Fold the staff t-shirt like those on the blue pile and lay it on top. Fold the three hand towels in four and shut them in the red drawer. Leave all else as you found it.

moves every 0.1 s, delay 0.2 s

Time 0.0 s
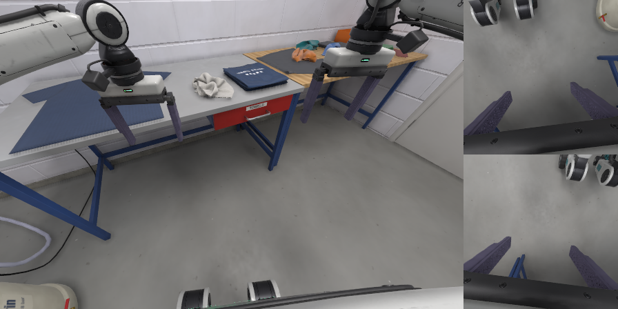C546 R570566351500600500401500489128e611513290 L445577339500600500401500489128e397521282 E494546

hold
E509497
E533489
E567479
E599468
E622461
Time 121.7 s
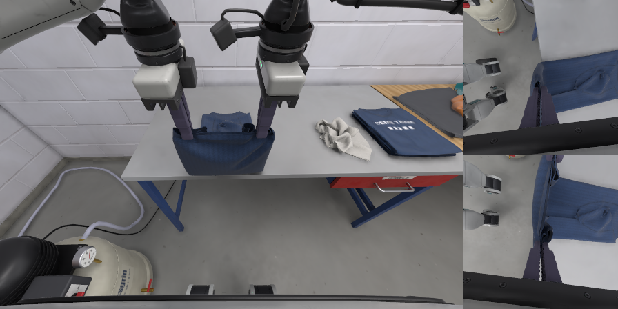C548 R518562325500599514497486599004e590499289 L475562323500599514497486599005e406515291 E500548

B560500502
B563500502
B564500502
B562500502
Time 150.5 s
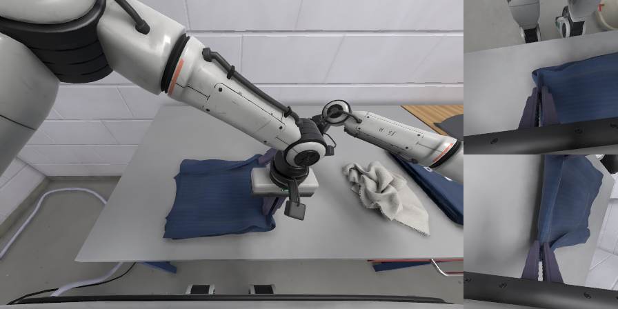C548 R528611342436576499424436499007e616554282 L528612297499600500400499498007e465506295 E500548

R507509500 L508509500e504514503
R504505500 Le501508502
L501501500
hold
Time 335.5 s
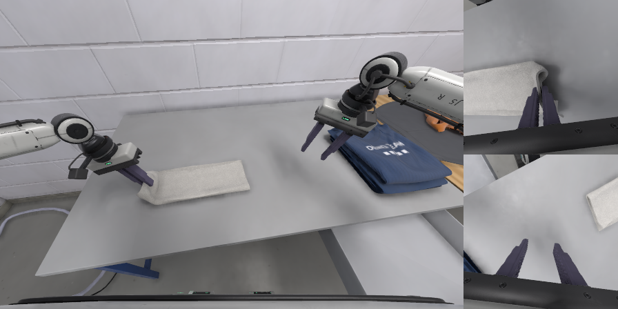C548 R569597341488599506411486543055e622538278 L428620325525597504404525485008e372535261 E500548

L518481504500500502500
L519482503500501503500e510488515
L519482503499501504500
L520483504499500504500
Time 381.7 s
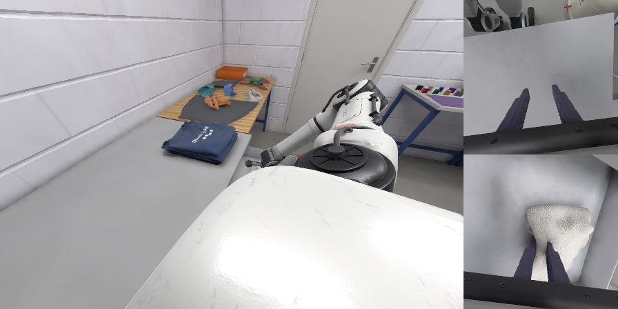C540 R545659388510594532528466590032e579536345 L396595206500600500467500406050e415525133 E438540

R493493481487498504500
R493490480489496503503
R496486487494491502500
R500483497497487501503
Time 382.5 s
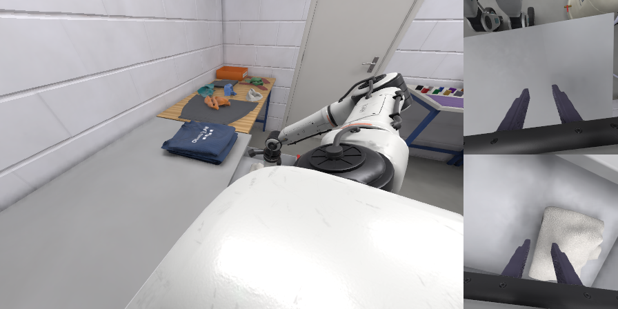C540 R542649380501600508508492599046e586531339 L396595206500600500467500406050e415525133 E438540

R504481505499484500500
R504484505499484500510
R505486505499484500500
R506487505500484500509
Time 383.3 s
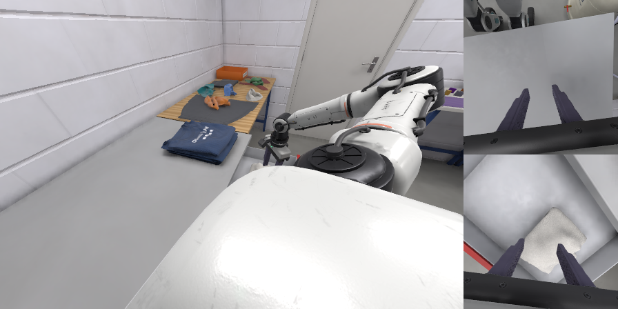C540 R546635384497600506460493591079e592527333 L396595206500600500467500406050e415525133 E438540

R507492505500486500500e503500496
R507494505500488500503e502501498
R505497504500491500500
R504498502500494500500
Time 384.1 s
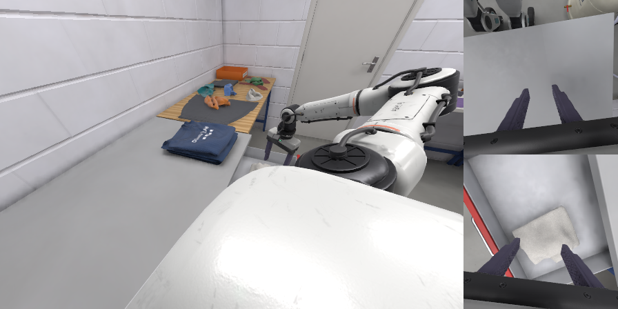C540 R551630387495600505435493575090e594527331 L396595206500600500467500406050e415525133 E438540

R501500500500500500495
R505502501500497499500
R509504503500494499486
R514506504500492500500
R517508505499489500480
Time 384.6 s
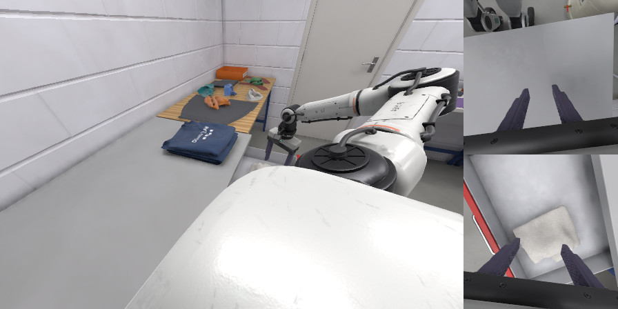C540 R553630388496600505432494573090e594527331 L396595206500600500467500406050e415525133 E438540

R520511506499487499500
R520515506500485499487
R518518505500484499500
R516519504500484499489
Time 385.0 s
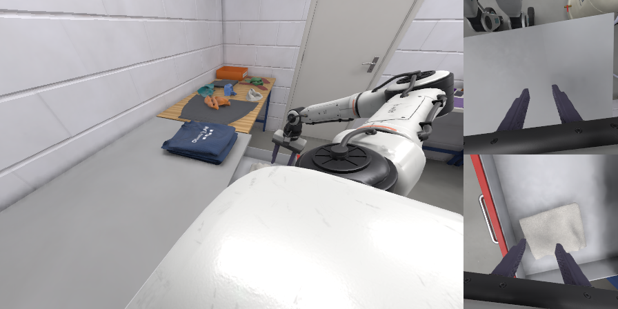C540 R560635390495600503420495560054e594528331 L396595206500600500467500406050e415525133 E438540

R513520503500485499500
R510522501500486499500
R507524500500490499500e494513509
R505526500500494500500
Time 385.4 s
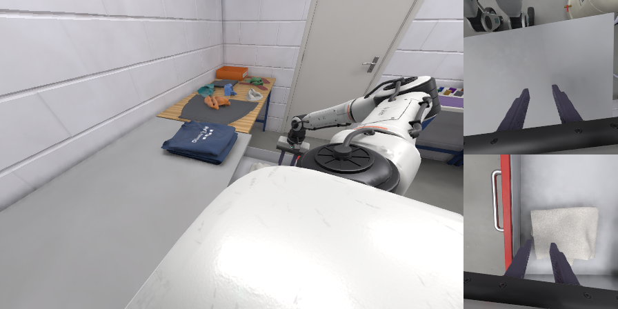C540 R567645392496600501407496537040e591532334 L396595206500600500467500406050e415525133 E438540

R504526500500495500500
R503524500500496500500
R501519500500497500500
R501513500
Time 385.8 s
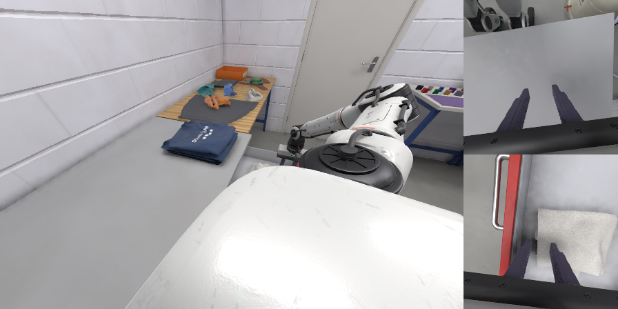C540 R569655392496600500405496530040e589536337 L396595206500600500467500406050e415525133 E438540

R501506500
hold
R500500500
hold
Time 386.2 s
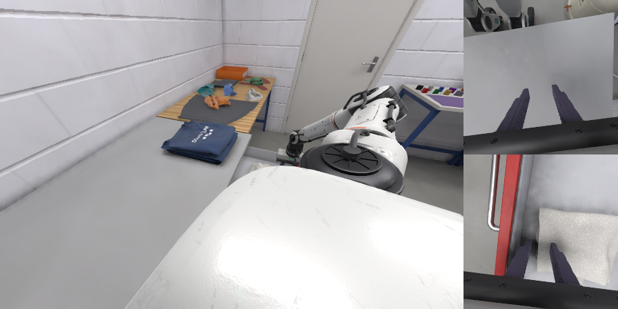C540 R569659392496600500404496528040e586538340 L396595206500600500467500406050e415525133 E438540

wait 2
R499502499501499501500
R498503498501499502503
R497504498501500503500
R497504497501500503504
R497504497501500503500
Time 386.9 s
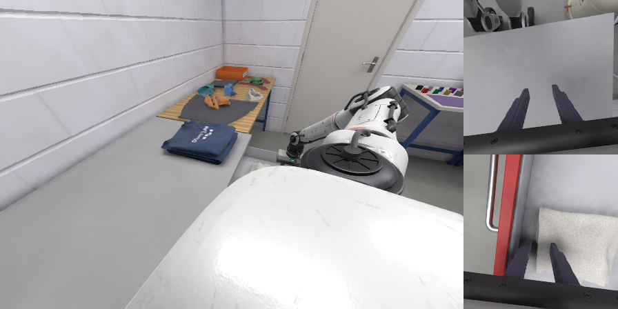C540 R569660391494600501404494527040e586539340 L396595206500600500467500406050e415525133 E438540

R498504497
R498503498500500501500
R499501500500500501500
R500501500
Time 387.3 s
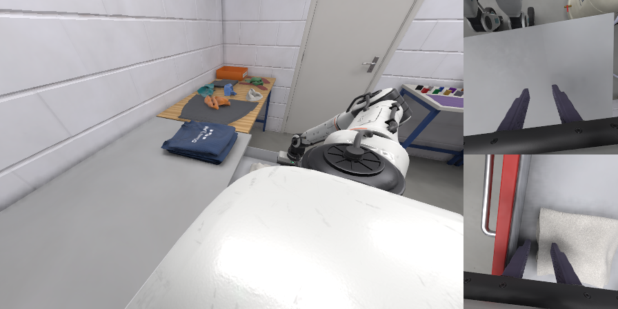C540 R568662390490600503404490527044e587539339 L396595206500600500467500406050e415525133 E438540

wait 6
R500502500
hold
hold
hold
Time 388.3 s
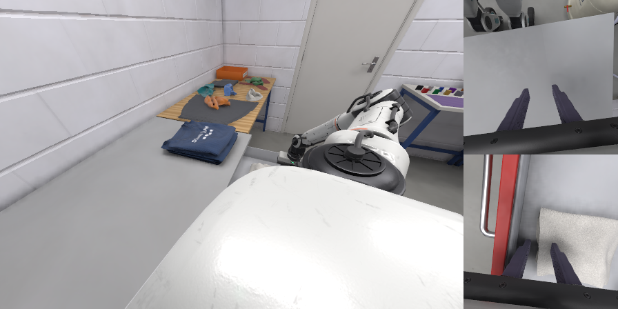C540 R567662390489599503404489527044e588540339 L396595206500600500467500406050e415525133 E438540

hold
R500502500500500500494
R498502501500500501500
R497501501500500501488
R496501501500500502500
R497501501501500502485
R498502501501500502500
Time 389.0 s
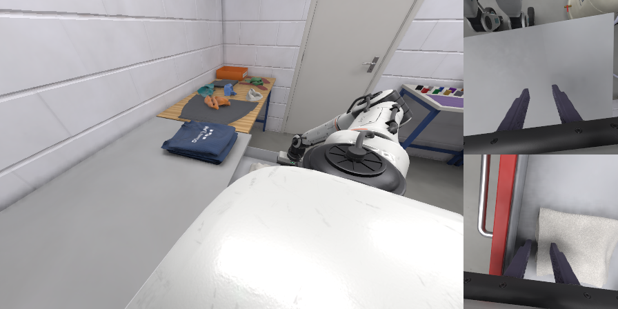C540 R566662390487599503405487527032e588540339 L396595206500600500467500406050e415525133 E438540

R497502501501500502490
R496501501500500502490
R498501501500500501495
R497501501
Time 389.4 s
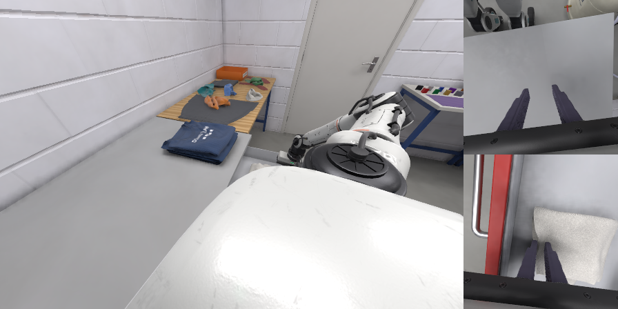C540 R565662391484599505405483527016e589541338 L396595206500600500467500406050e415525133 E438540

R497501501500500500496
R496501501
hold
hold
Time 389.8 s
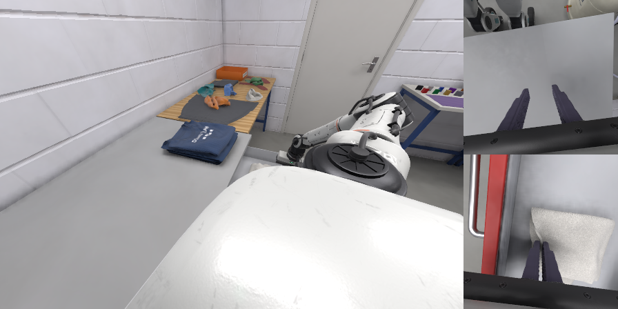C540 R564662391483598505405482527006e589541338 L396595206500600500467500406050e415525133 E438540

hold
R499502501
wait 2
R500502500
hold
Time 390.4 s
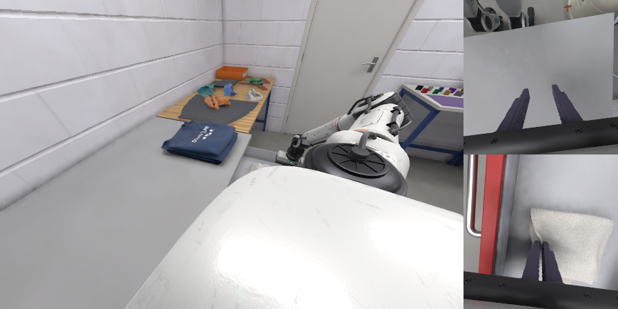C540 R563662391483598505405482527006e588541338 L396595206500600500467500406050e415525133 E438540

hold
hold
hold
hold
hold
R500503500
hold
R500502500
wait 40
R501502500499500497505
R502500499498501494520
R504496499497503492500
R505491499497506491524
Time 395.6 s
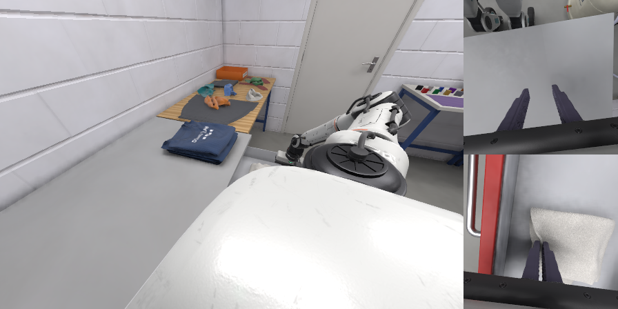C540 R563662391485599504405485527006e588541339 L396595206500600500467500406050e415525133 E438540

R504485502498510493500
R504482503498514495500
R504487505498516497500
R503494505499517499503
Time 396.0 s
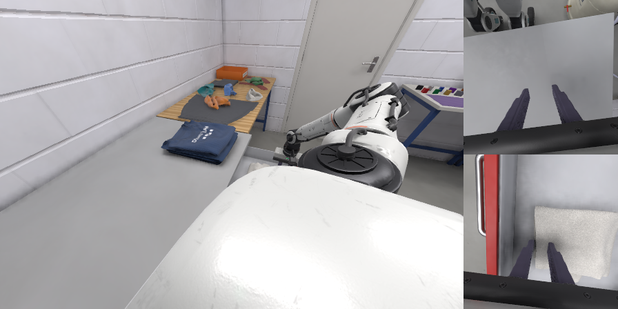C540 R565656392496600502408496539030e586537340 L396595206500600500467500406050e415525133 E438540

R502497506499517500500
R502498507499517499500
R501498507499516499500
R501498507499516499500
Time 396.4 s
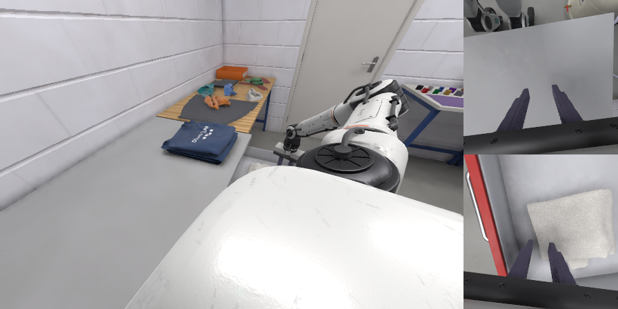C540 R566653394498600500421499561033e585535341 L396595206500600500467500406050e415525133 E438540

R501499508499516500500
R501499509499517500504
R501499509499517499500
R501499509499516499505
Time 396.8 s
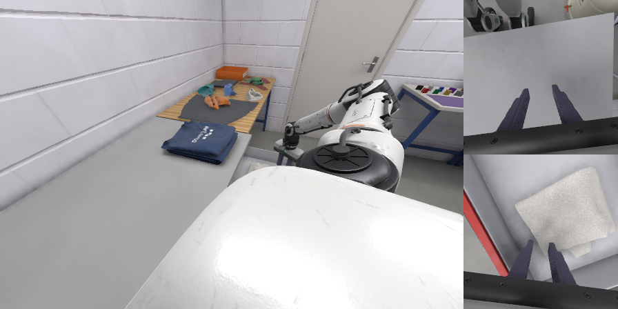C540 R567653397499600499439500579033e582536343 L396595206500600500467500406050e415525133 E438540

R501499508499516499500
R500500508499516499500
R500500508499516499500
R501500508499516499500
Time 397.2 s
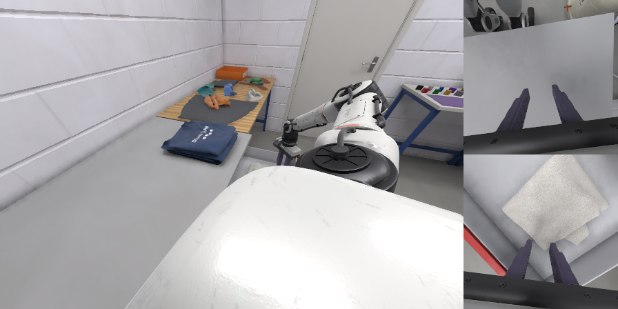C540 R567652401500600497461503592038e579537346 L396595206500600500467500406050e415525133 E438540

R501500507500517499500
R500500507500517499504
R501499507499516499500
R501500505499516500500
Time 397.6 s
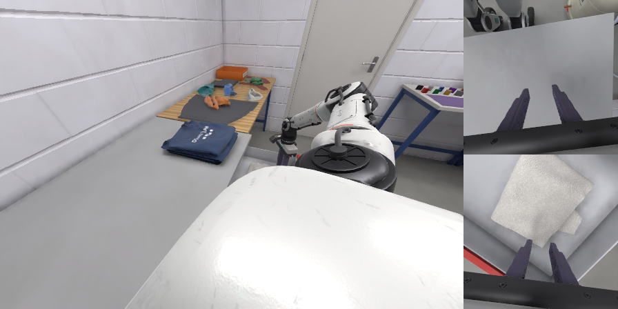C540 R567652404500600496486504599038e575539348 L396595206500600500467500406050e415525133 E438540

R501503504499517500500
R501506504499516500500
R501510503499514500500
R501512502499512500500
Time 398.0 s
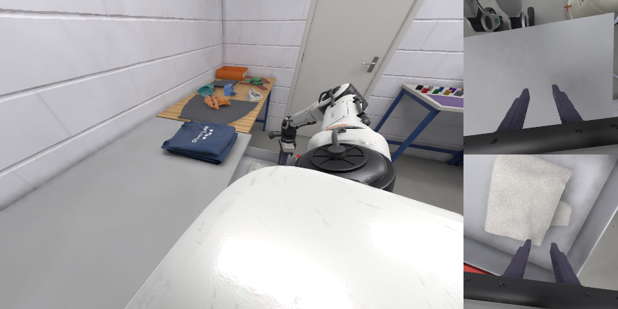C540 R567653407499600494511506599042e572540350 L396595206500600500467500406050e415525133 E438540

R501511502500509500500
R501508502500506500500
hold
R500501500
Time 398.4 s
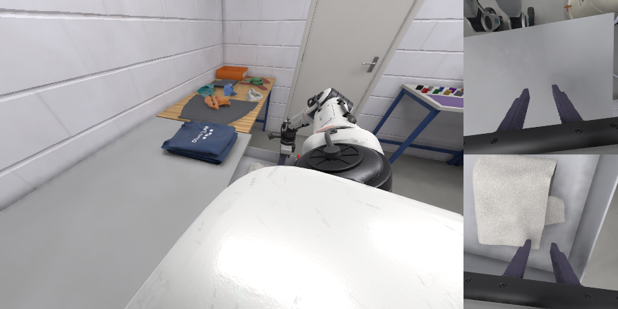C540 R568658408498600493528507596042e566544353 L396595206500600500467500406050e415525133 E438540

hold
hold
R499503498
R498505495
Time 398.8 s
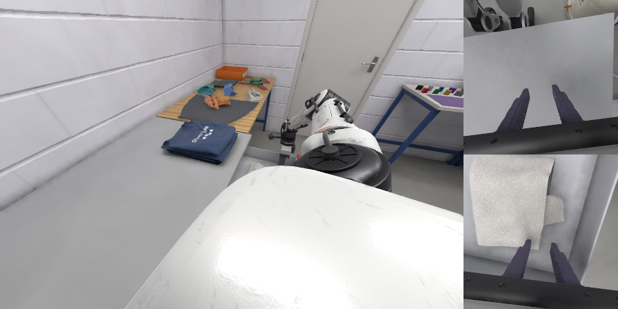C540 R568658408498600493529507595042e565545353 L396595206500600500467500406050e415525133 E438540

R497506494
R497506495
R497506495
R498506495
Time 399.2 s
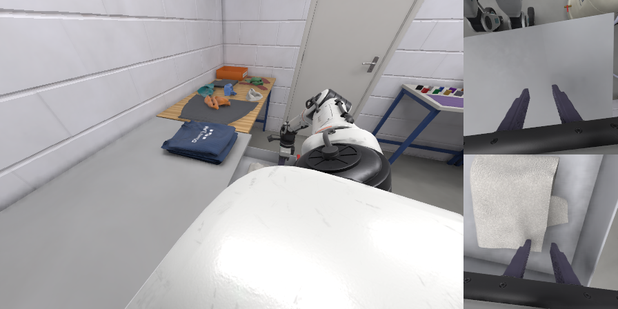C540 R567660406498600493529507595042e565544353 L396595206500600500467500406050e415525133 E438540

R499504496
hold
R499501500
hold
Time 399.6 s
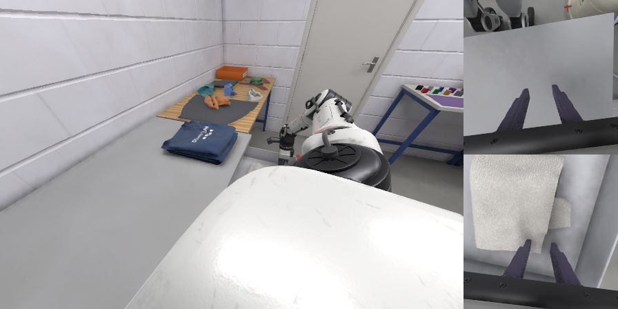C540 R567662404498600493529507595042e566544353 L396595206500600500467500406050e415525133 E438540

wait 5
R499502500
R499502500500500500493
R499501499
R498501497500500500486
R498501496
R499501497500500499491
R499502496
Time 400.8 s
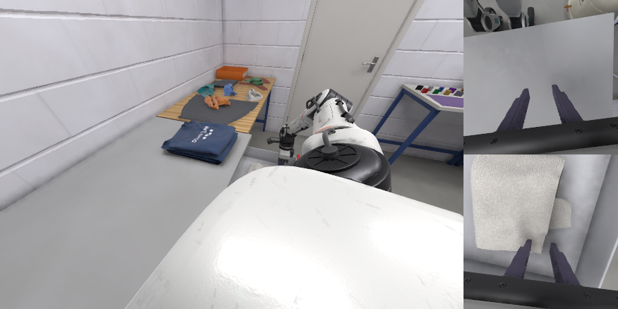C540 R566662403498600493529508595030e566544353 L396595206500600500467500406050e415525133 E438540

R499501496500500500490
R498501496500500500490
R498501497501500500496
R498501496
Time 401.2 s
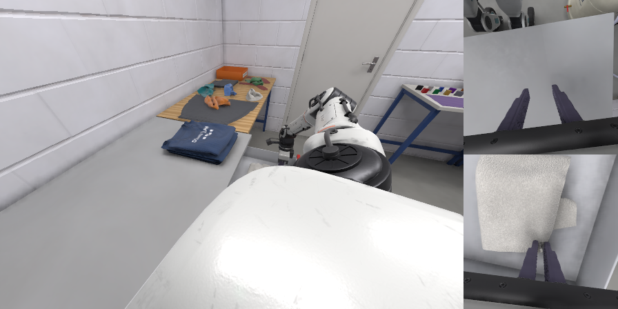C540 R566662402499600492529508595012e568543352 L396595206500600500467500406050e415525133 E438540

R498502496
R499502497
R499501497499500500500
hold
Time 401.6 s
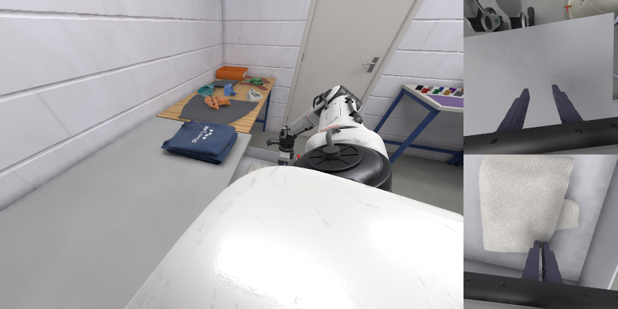C540 R565662400499600494529507595007e570542351 L396595206500600500467500406050e415525133 E438540

hold
hold
R499502500
hold
hold
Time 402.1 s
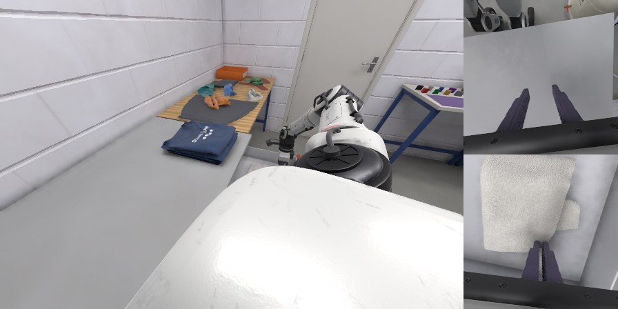C540 R565662400499600493529507595007e570541351 L396595206500600500467500406050e415525133 E438540

R499498499500499500500
R498494499501498500500
R498489499501498500495
R497485499501497500500
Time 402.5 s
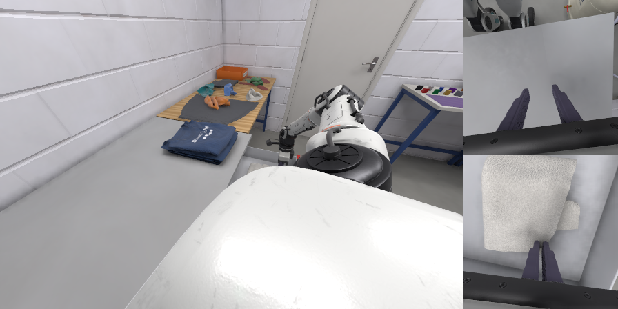C540 R565661399499600493528507596006e570541351 L396595206500600500467500406050e415525133 E438540

R497481498502497500500
R496479498502496500500
R497478498502496500500
R497479499502496500500
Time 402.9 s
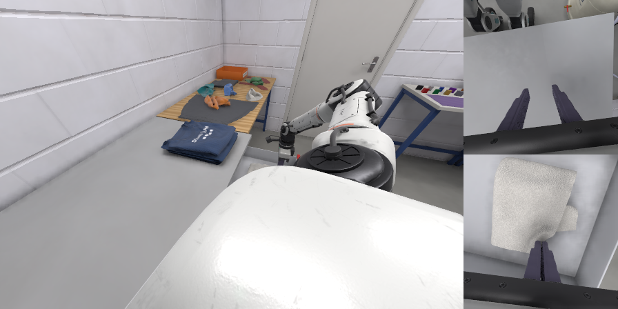C540 R564654399499600496524504597003e576537348 L396595206500600500467500406050e415525133 E438540

R497481499502496499500
R497484499501497499500
R498488499501498500500
R499492499501498500500
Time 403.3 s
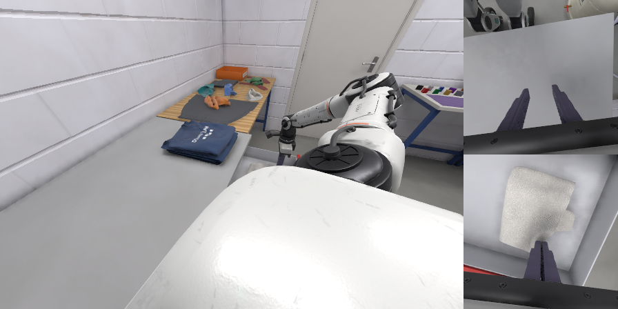C540 R562645398500600499518501598003e582532343 L396595206500600500467500406050e415525133 E438540

R499496500
hold
hold
R500500500
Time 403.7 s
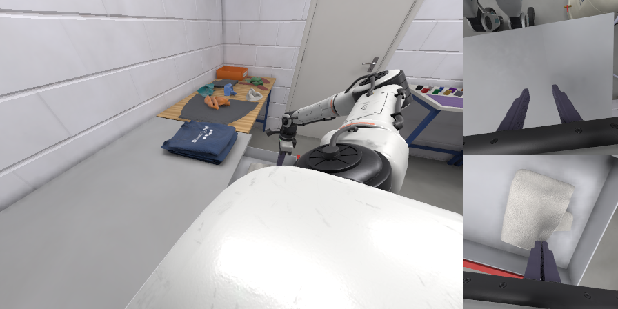C540 R562642398500600500516500599003e584530341 L396595206500600500467500406050e415525133 E438540

E502500
E516502
E543505
E577510
E608514
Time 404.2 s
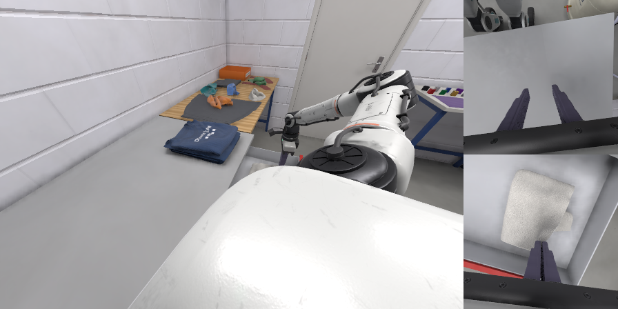C540 R567642396500600500520500598003e588530338 L395595210500600500464500407050e411525136 E440540

E630517
E641518
E638517
E622515
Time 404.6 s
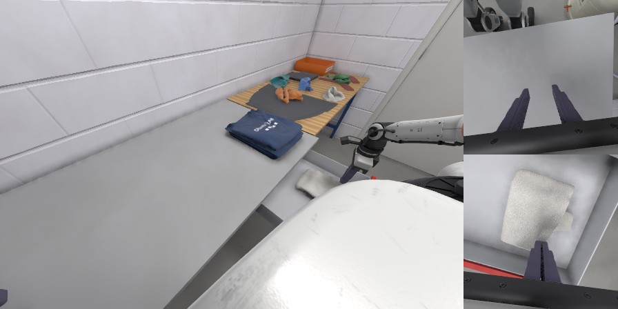C544 R635641349500600500562500579003e627529289 L397593261500600500426500433050e378523188 E467544

E595512
E560508
hold
hold
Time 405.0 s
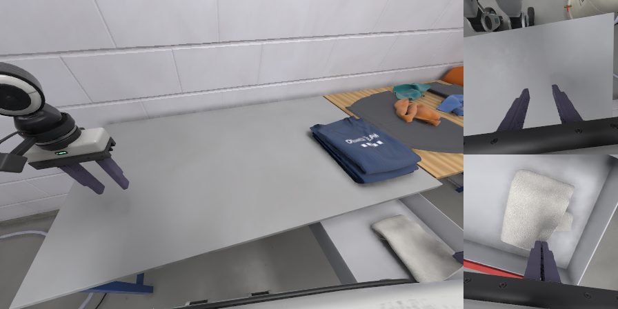C547 R675639270500600500592500538003e639528221 L424592309500600500402500478050e373522255 E496547

hold
hold
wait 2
R499494501501497500500
R498487502501495500500
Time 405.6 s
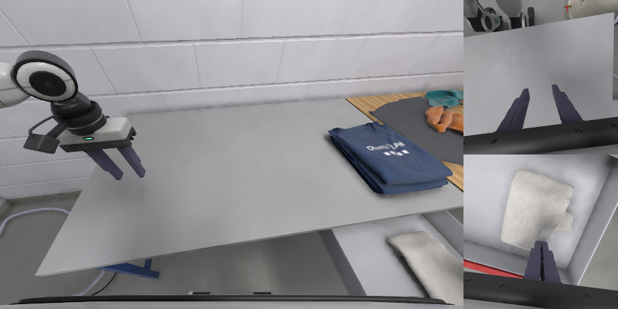C548 R677639258500600500595500532003e638528212 L430592314500600500401500485050e374522264 E500548

R497479503500493499500e496496487
R496473505500491499500
R495469506501489499500
R494466507501488499500
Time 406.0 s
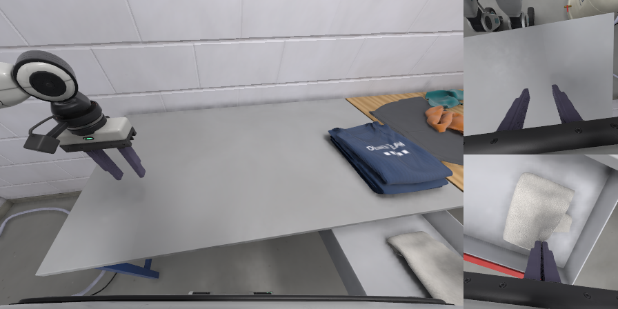C548 R676634259501600501592499538003e637527208 L430592314500600500401500485050e374522264 E500548

R493463507501487499500
R492463507501487499500
R492464507501487499500
R492465507501487499500
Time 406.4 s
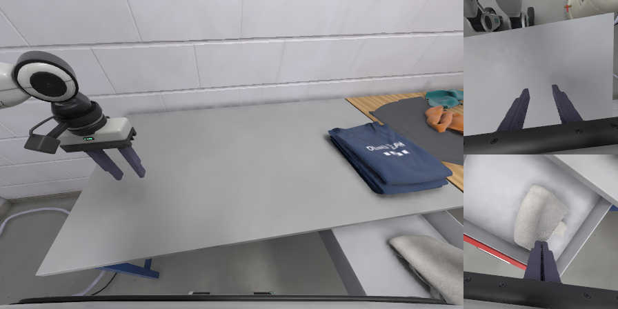C548 R674619262503600502584496554003e634523202 L430592314500600500401500485050e374522264 E500548

R492465507501487499500e496498492
R492464507501487499500
R491464508501487499500
R490464508501487499500
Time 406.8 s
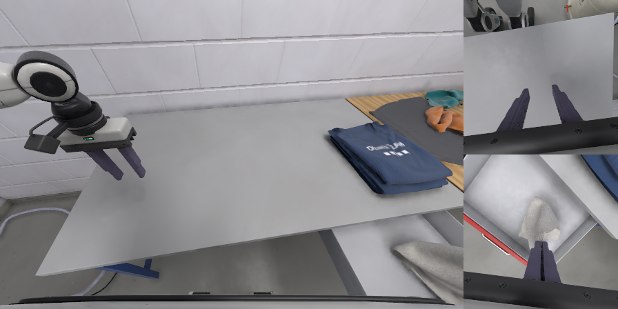C548 R670603265504600505572494570003e631520197 L430592314500600500401500485050e374522264 E500548

R490464508503488498500
R490464508505489498500
R490463508506490499500e496501492
R489463509506489499500e497503493
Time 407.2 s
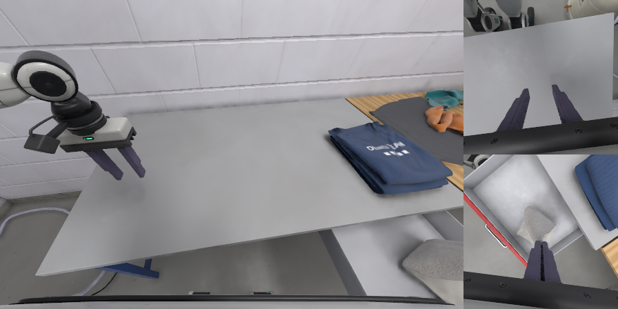C548 R666587268506599509557490582002e630518195 L430592314500600500401500485050e374522264 E500548

R489462509506489498500e498501496
R489462508506489498500
R488462508506489498500
R487462508506490498500
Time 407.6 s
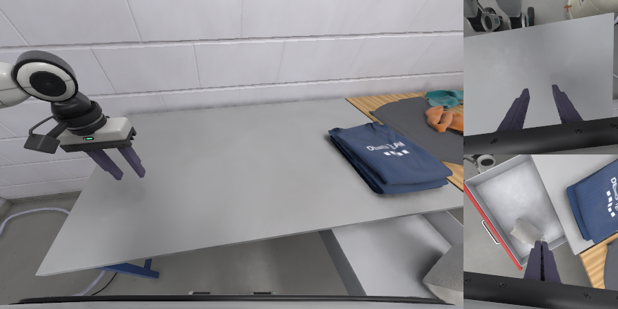C548 R661570272506598519542480589002e628518191 L430592314500600500401500485050e374522264 E500548

R486463509506490498500
R486465509506489499500
R485466510506489499500
R485467510506489498500
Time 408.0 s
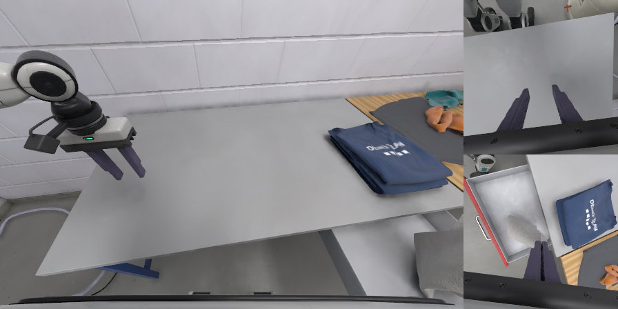C548 R656553275506596529527471592002e628517191 L430592314500600500401500485050e374522264 E500548

R483469510506489498500
R482470510506489498500e502496506
R482472511507491499500e498491502
R480473512507492500500e499492503
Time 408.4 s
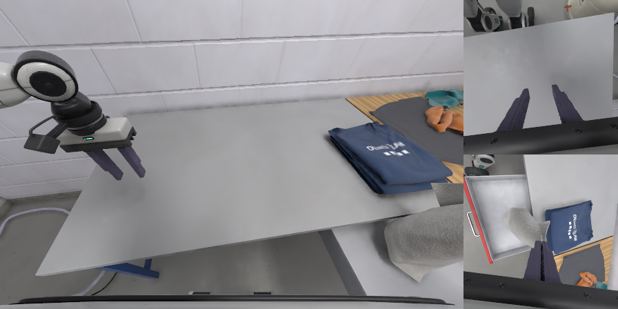C548 R649538280503593538511462592002e629517194 L430592314500600500401500485050e374522264 E500548

R478473514508492501500e502497505
R476474516509493501500
R474474516509493501500
R471473517508493501500
